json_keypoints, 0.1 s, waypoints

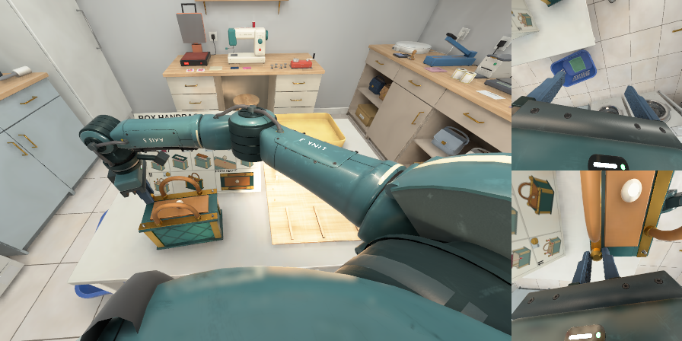R 520 73 150, 1 0 -100, -99 14 -1, 21. L 475 377 426, 0 0 -100, -61 79 0, 110. Base. Head -29 46. Camera 99 -39 575, 61 -34 -72, -49 -87 0
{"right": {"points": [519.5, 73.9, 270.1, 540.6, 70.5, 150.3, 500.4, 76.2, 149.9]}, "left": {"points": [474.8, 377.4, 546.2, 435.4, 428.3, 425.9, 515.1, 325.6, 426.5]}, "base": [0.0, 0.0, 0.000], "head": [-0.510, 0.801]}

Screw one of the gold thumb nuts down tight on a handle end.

{"right": {"points": [519.5, 73.7, 269.5, 545.6, 69.8, 149.7, 495.5, 76.5, 149.3]}, "left": {"points": [475.2, 377.0, 545.8, 436.4, 428.8, 425.6, 515.0, 325.2, 426.0]}, "base": [0.2, 0.0, 0.000], "head": [-0.508, 0.801]}
